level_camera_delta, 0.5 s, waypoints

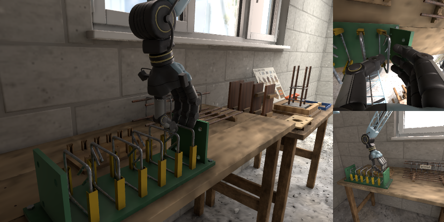R 35 194 620, 25 94 24, 67 -34 66, 16, tips 0 -21 176, 30 19 179, 0 19 178, -30 18 178. Camera 318, 0 25 97, 100 -2 0

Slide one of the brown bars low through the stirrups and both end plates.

R516450531497515504504t500498500i500501500m500502500r500502500
